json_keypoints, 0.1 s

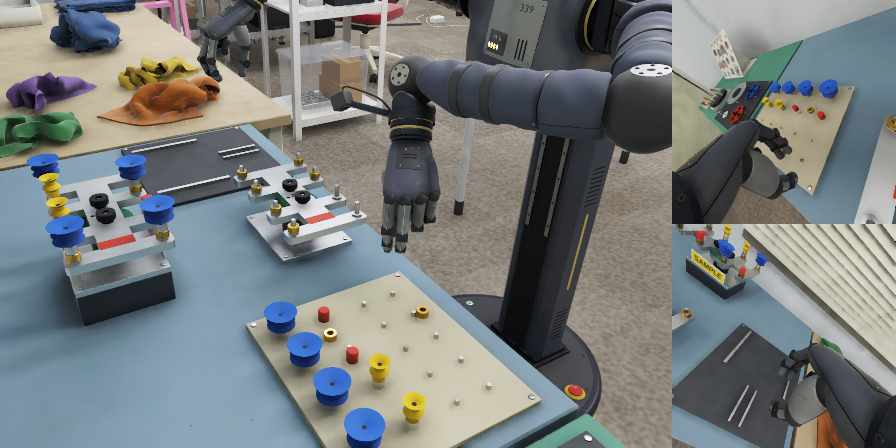R 536 -348 182, 0 0 -100, 100 0 0, 37, tips 15 21 124, 24 72 125, 6 73 125, -10 40 66, -21 39 59. L 502 205 88, 0 -1 -100, -56 -83 0, 26, tips 15 -26 125, 24 -67 126, 6 -67 125, -10 -40 66, -22 -39 60. Base. Camera 934 791 547, -42 -74 -52, -87 49 1
{"right": {"points": [536.7, -349.0, 302.4, 507.9, -348.5, 182.5, 564.5, -348.5, 182.3], "thumb": [15.0, 20.9, 124.3], "index": [23.8, 72.5, 125.0], "middle": [6.3, 72.6, 125.0], "ring": [-9.7, 40.0, 65.8], "little": [-20.9, 39.4, 59.1]}, "left": {"points": [502.6, 205.8, 208.1, 489.4, 186.1, 88.2, 515.5, 224.2, 88.0], "thumb": [14.9, -26.0, 124.7], "index": [23.7, -67.2, 125.6], "middle": [6.1, -67.3, 125.5], "ring": [-10.1, -39.6, 65.6], "little": [-21.7, -39.1, 59.8]}, "base": [0.0, 0.0, 0.000]}

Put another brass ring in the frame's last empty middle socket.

{"right": {"points": [536.8, -348.9, 302.6, 507.9, -348.4, 182.7, 564.7, -348.4, 182.4], "thumb": [14.9, 20.7, 124.1], "middle": [5.9, 72.7, 125.9], "ring": [-9.8, 39.9, 65.7], "little": [-21.4, 39.6, 58.6]}, "left": {"points": [501.6, 249.3, 194.3, 493.6, 226.9, 74.4, 509.9, 270.7, 74.2], "thumb": [15.0, -25.5, 124.7], "index": [23.7, -67.6, 125.6], "middle": [6.1, -67.4, 125.4], "little": [-21.2, -38.3, 59.2]}}
